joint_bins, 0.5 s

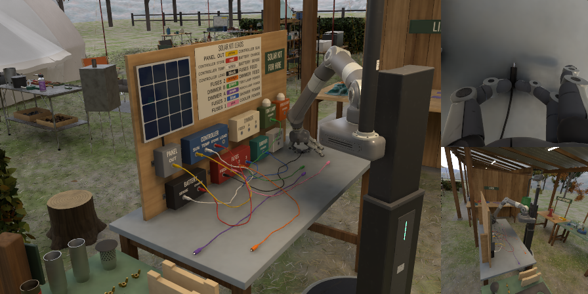R joints 34 71 24 86 101 -44 26, 662 -281 8, 16 -41 -90, -81 -58 11, 6, tips 0 -18 158, 30 104 173, 0 11 160, -30 112 166. Torso joints 896. Base. Camera -923 1364 851, 78 -53 -33, -57 -82 -4

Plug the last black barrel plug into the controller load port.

142 96 142 152 140 126 105 0 128 124 131 128 128 128 128 134 134 128 121 132 128 128 128 128
